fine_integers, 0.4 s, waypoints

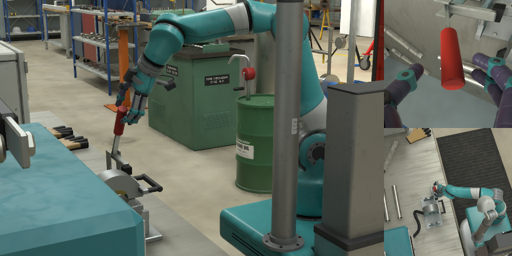R 284 389 1129, 46 34 -82, -88 1 -48, 50, tips 0 -33 122, 10 31 123, -10 31 123. Camera -982 846 1433, 86 -44 -25, -45 -89 -1
28418,38886,112892,-18678,17281,-1507,4988,0,-3289,12229,967,3139,12307,-967,3139,12307

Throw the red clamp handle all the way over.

28037,39129,112700,-18751,17196,-1473,3949,0,-2876,12230,967,2834,12308,-967,2834,12308
